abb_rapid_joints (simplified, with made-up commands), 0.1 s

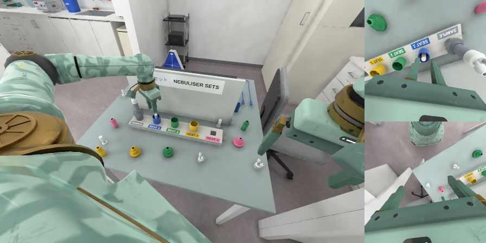R joints 125 23 -97 117 146 -99 114, 344 -48 330, 0 0 -100, -12 99 0, 110. L joints 82 80 -90 102 113 -93 40, 410 465 130, 0 0 -100, 17 99 0, 28. Torso joints 361. Base. Head 39 48. Camera 120 49 576, 52 42 -74, 63 -78 0
T_ROB_R: MoveAbsJ [125.2,22.8,-97.3,116.7,146.5,-98.8,114.0], v10, fine, tool0;
T_ROB_R: g_MoveTo 110.0;
T_ROB_L: MoveAbsJ [82.3,80.0,-89.5,101.6,112.5,-92.7,40.2], v10, fine, tool0;
T_ROB_L: g_MoveTo 28.0;
Set_torso [361.5];
Set_base [0.0,0.0,0.0];
Set_head [38.8,48.0];

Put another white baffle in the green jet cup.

T_ROB_R: MoveAbsJ [125.2,22.7,-97.3,116.7,146.5,-98.8,114.1], v10, fine, tool0;
T_ROB_L: MoveAbsJ [82.1,87.6,-88.7,107.1,113.5,-93.3,38.3], v400, fine, tool0;
T_ROB_L: g_MoveTo 31.0;
